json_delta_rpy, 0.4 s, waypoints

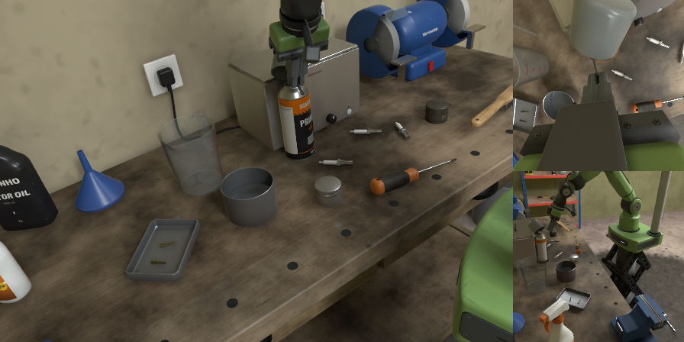R 536 -68 216, 33 -18 -92, -49 -87 0, 4. Camera 22 515 551, 62 -53 -57, -72 -68 -15

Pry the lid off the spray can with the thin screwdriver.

{"arm": {"position": {"x": 6.6, "y": -2.5, "z": 28.5}, "rotation": {"roll": -0.3, "pitch": -0.7, "yaw": 0.0}, "grip": 0.00}}
